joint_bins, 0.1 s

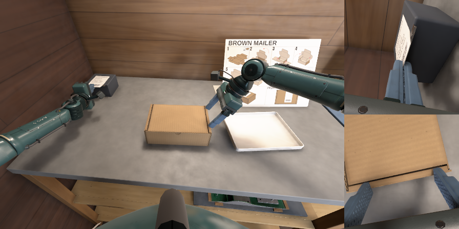R joints 83 43 -89 85 106 -67 -50, 527 -145 85, 3 47 -88, 100 -5 0, 88. L joints 53 44 -64 65 -29 -24 9, 729 384 81, 98 11 -15, -15 1 -99, 0. Torso joints 403. Base. Head 0 43. Camera 109 -1 476, 73 0 -68, 0 -100 0

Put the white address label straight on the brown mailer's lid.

128 128 128 128 128 128 128 204 130 130 126 131 132 127 125 1 128 128 128 128 128 128
